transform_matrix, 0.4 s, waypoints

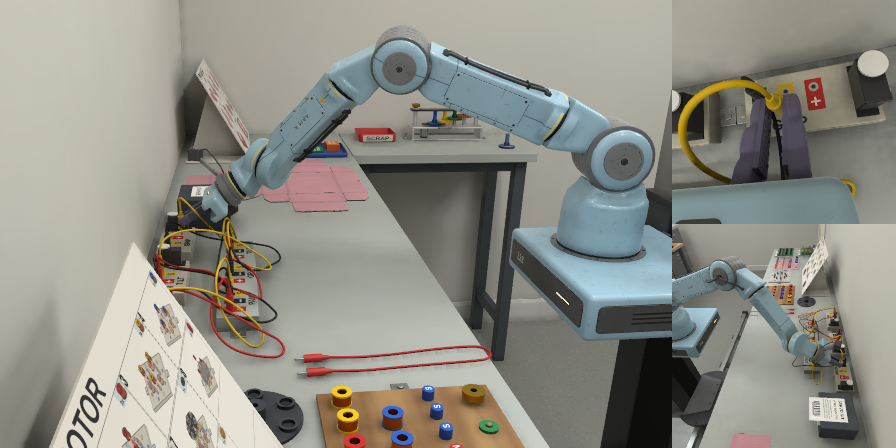R 817 -185 77, 84 0 -55, 0 -100 0, 11. Base. Camera 711 1104 511, -14 -93 -33, -99 14 2
matrix: 0.548 0.001 0.837 0.817 0.004 -1.000 -0.002 -0.185 0.837 0.005 -0.548 0.077; gripper: 0.011
base: 0.000 0.000 0.000

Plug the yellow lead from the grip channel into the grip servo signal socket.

matrix: 0.552 0.001 0.834 0.836 -0.005 -1.000 0.004 -0.187 0.834 -0.006 -0.552 0.063; gripper: 0.000
